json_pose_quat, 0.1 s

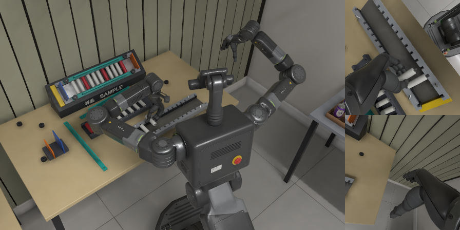R 473 -368 267, 0 0 -100, 100 0 0, 96, tips 15 -12 123, 21 106 124, 4 106 125, -13 107 122, -28 104 102. L 389 125 68, -12 58 -81, -18 79 59, 14, tips 15 -32 124, 23 -62 125, 7 -61 125, -10 -42 56, -22 -42 51. Base. Camera -657 584 1260, 61 -34 -71, -46 -89 3
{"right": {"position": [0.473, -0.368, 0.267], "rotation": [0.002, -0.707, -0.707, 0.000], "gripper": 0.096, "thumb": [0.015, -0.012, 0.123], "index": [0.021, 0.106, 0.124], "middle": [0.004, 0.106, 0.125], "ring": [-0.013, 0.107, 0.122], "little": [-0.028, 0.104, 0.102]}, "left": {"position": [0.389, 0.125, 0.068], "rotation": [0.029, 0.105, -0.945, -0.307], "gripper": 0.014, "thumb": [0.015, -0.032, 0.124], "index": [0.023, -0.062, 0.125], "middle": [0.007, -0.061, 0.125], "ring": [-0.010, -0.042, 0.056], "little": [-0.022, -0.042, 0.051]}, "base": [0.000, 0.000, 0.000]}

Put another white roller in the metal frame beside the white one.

{"left": {"position": [0.374, 0.131, 0.050], "rotation": [0.032, 0.103, -0.939, -0.325], "gripper": 0.000, "thumb": [0.016, -0.046, 0.119], "index": [0.023, -0.057, 0.123], "middle": [0.006, -0.053, 0.122], "ring": [-0.011, -0.042, 0.056], "little": [-0.021, -0.042, 0.051]}}
